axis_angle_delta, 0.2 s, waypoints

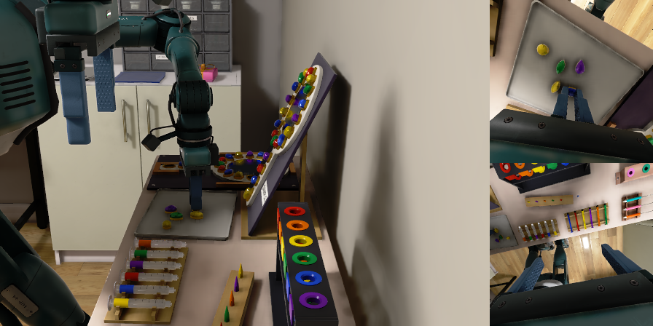R 301 -294 1122, 0 0 -100, 0 -100 0, 110. L 373 130 827, 0 0 -100, -19 98 0, 13. Base. Camera 458 -885 1290, 1 94 -35, 100 -1 1

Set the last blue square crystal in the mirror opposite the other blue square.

right position: 0.0 0.0 0.0
left position: 0.6 0.7 1.6; rotation: -0.71 0.40 -0.58 0.4; gripper: 0.0
base: 0.0 0.0 0.0
